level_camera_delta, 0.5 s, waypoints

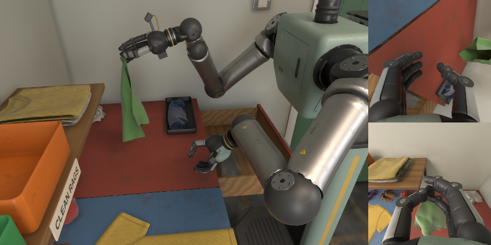R -204 296 891, -94 27 -18, -19 0 98, 0, tips 0 -2 141, 23 -2 143, 0 13 149, -23 -1 143. L 27 638 741, -66 70 25, -59 -70 40, 29, tips 0 24 145, 23 -23 147, 0 -23 147, -23 -22 147. Base. Camera 1511, -1 54 84, 100 3 0

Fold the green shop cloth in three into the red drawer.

R510464488500500504500t500508495i500501500m500484494r500500500 L500500499500500500501t500500500i500500500m500500500r500500500 B500500500
